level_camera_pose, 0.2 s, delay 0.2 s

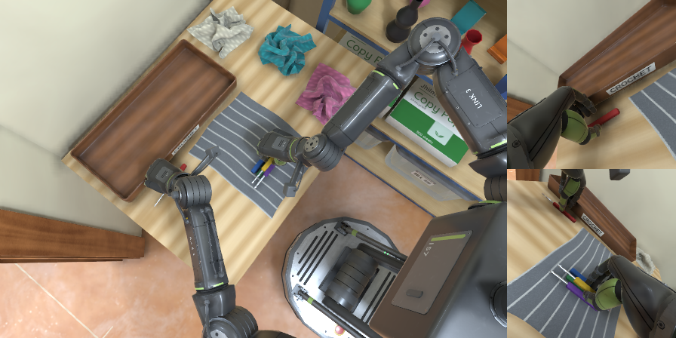R 54 898 260, 0 100 0, -86 0 51, 8, tips 15 34 124, 21 58 126, 5 56 125, -13 54 122, -28 54 109. L -211 902 210, -6 100 3, 84 6 -54, 24, tips 15 -28 124, 21 -66 125, 4 -67 125, -13 -67 121, -28 -69 109. Base. Camera 933, 1 97 25, 100 -1 0
R513725315500600500414500551008t500500500i500500500m500500500r500500500l500500500 L447725303494600503584506446024t500500500i500500500m500500500r500500500l500500500 B500500500

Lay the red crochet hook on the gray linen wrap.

R513726315499600500414499551000t499510497i500495499m499497498r500498499 L447730303494600503584506446024t500501500m501500500r500499500
